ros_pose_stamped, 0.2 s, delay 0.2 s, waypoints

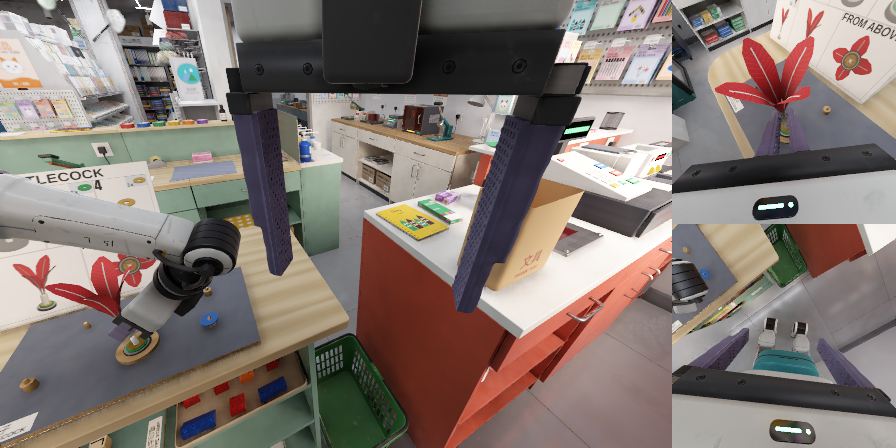R 302 41 309, 0 0 -100, 0 -100 0, 128. L 331 443 72, -17 74 -65, 97 23 0, 14. Base. Camera 157 24 432, 84 23 -50, 27 -96 0
right_pose: {position: {x: 0.3021, y: 0.0413, z: 0.3094}, orientation: {x: 1.000, y: 0.000, z: 0.000, w: 0.000}}
right_gripper: {position: 0.1280}
left_pose: {position: {x: 0.3307, y: 0.4426, z: 0.0717}, orientation: {x: -0.566, y: -0.712, z: -0.259, w: 0.325}}
left_gripper: {position: 0.0137}
base: {forward: 0.0000, left: 0.0000, turn_left: 0.000}

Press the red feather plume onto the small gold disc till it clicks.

right_pose: {position: {x: 0.3020, y: 0.0413, z: 0.3096}, orientation: {x: 1.000, y: 0.000, z: 0.000, w: 0.000}}
left_pose: {position: {x: 0.3320, y: 0.4410, z: 0.0672}, orientation: {x: -0.568, y: -0.713, z: -0.258, w: 0.321}}
left_gripper: {position: 0.0000}
base: {forward: 0.0000, left: 0.0001, turn_left: 0.000}
